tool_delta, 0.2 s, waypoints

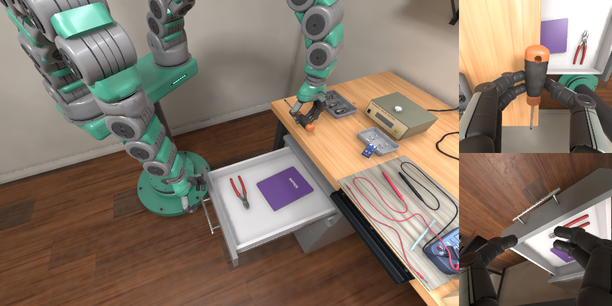R -138 676 351, 30 95 -3, 20 -3 98, 53, tips 0 -35 133, 12 34 134, -12 34 134. L 243 503 564, 0 100 0, -95 0 -30, 24, tips 0 20 144, 12 -22 146, -12 -21 146. Camera 841, -3 77 64, 100 4 0

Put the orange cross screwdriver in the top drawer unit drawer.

R522485532492498472501t500500500i500500500m500500500 L539552518500500502485t500472486i500526490m500524490
